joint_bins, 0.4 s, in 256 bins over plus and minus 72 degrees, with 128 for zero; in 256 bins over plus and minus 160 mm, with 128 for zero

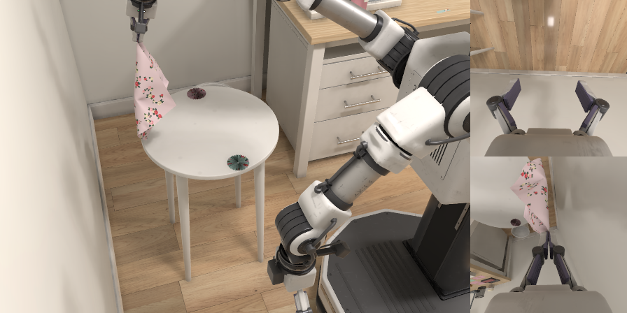R joints 129 14 37 155 78 -90, 718 -472 1003, 15 -32 -94, 97 -13 20, 1. L joints 140 0 100 0 -40 0, 564 248 802, 0 0 -100, 0 100 0, 96. Torso joints 461. Camera 813 688 1662, -21 -69 -70, -96 29 0

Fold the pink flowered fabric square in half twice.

127 126 134 125 107 111 5 128 128 128 128 128 128 255 128
